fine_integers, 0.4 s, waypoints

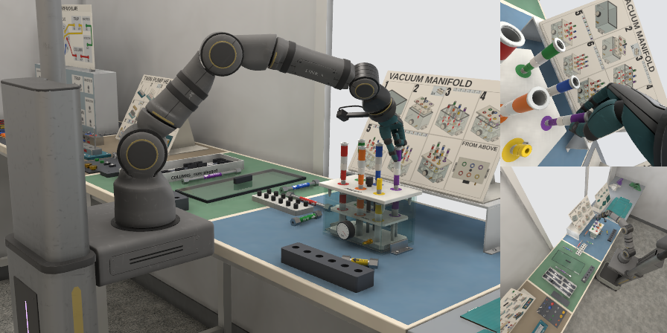R 580 -265 214, 11 -24 -96, 96 26 5, 7, tips 13 24 104, 14 50 106, 5 38 53. Base. Camera -653 -1241 553, 61 76 -23, 78 -63 0
57954,-26534,21435,17675,22942,-1786,714,1347,2424,10422,1434,5039,10609,524,3757,5296,0,0,0

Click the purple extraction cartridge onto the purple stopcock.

57969,-26538,23145,17671,22935,-1783,1686,1250,1807,10420,1331,5934,10504,524,3657,5696,0,1,0
